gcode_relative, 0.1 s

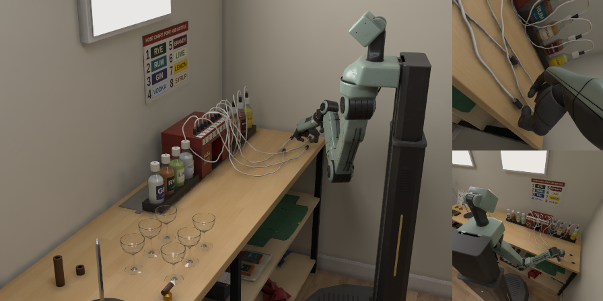R 293 -556 38, -11 -42 -90, 97 -23 -1, 12, tips 22 34 129, 23 79 131, 8 52 89, -13 48 80. Base. Camera 155 2368 1125, 17 -91 -37, -98 -19 0

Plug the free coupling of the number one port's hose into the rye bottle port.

G91 G1 X0.0 Y-0.2 Z-8.3 A-0.2 B-0.3 C0.4 S11.9
